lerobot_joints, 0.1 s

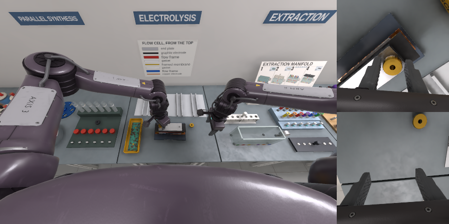R joints 94 56 -115 117 -70 -8 60, 392 -231 970, 0 0 -100, 100 0 0, 70. L joints 92 17 -116 99 -65 -3 -55, 418 44 943, 0 0 -100, 73 69 0, 36. Torso joints 849. Base. Head 0 57. Camera 126 -1 1547, 54 0 -84, 0 -100 0
{"right_j1.pos": 94.4, "right_j2.pos": 55.6, "right_j3.pos": -115.0, "right_j4.pos": 117.3, "right_j5.pos": -69.7, "right_j6.pos": -7.7, "right_j7.pos": 59.7, "right_grip.pos": 64, "left_j1.pos": 91.7, "left_j2.pos": 17.5, "left_j3.pos": -115.7, "left_j4.pos": 99.4, "left_j5.pos": -64.9, "left_j6.pos": -2.5, "left_j7.pos": -55.5, "left_grip.pos": 33, "t1.pos": 849.4, "forward.pos": 0.0, "left.pos": 0.0, "turn_left.pos": 0.0, "pan.pos": 0.1, "tilt.pos": 57.3}

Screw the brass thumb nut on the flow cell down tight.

{"right_j1.pos": 94.2, "right_j2.pos": 55.6, "right_j3.pos": -115.0, "right_j4.pos": 117.2, "right_j5.pos": -69.6, "right_j6.pos": -7.8, "right_j7.pos": 59.6, "right_grip.pos": 64, "left_j1.pos": 88.3, "left_j2.pos": 18.7, "left_j3.pos": -111.9, "left_j4.pos": 98.6, "left_j5.pos": -68.0, "left_j6.pos": -4.9, "left_j7.pos": -30.6, "left_grip.pos": 33, "t1.pos": 850.8, "forward.pos": 0.0, "left.pos": 0.1, "turn_left.pos": 0.0, "pan.pos": 0.1, "tilt.pos": 57.1}
